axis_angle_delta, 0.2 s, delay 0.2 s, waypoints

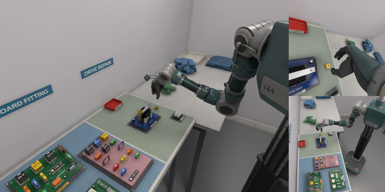R 250 -565 118, -1 -1 -100, 3 -100 1, 38, tips 15 20 124, 23 73 125, 6 73 126, -10 40 66, -21 39 59. Base. Camera 542 304 681, -21 -82 -53, -97 24 1

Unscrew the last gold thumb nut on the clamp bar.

position: 6.8 6.2 1.3; rotation: 0.01 0.00 -1.00 18.6; gripper: 3.8; thumb: -0.1 0.0 0.0; ring: 0.0 0.0 0.0; little: 0.1 0.0 0.0
base: 0.0 0.0 0.0
